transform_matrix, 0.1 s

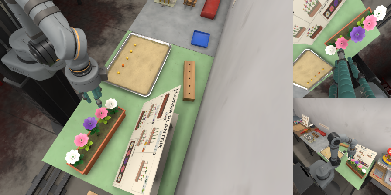R 422 -108 233, 1 0 -100, -2 -100 0, 40. Base. Camera 715 -353 871, -15 45 -88, 93 37 3
matrix: 1.000 -0.020 0.009 0.422 -0.020 -1.000 -0.005 -0.108 0.009 0.004 -1.000 0.233; gripper: 0.040
base: 0.000 0.000 0.000

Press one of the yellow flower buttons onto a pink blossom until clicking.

matrix: 0.999 -0.037 0.002 0.411 -0.037 -0.999 0.001 -0.061 0.002 -0.001 -1.000 0.208; gripper: 0.026
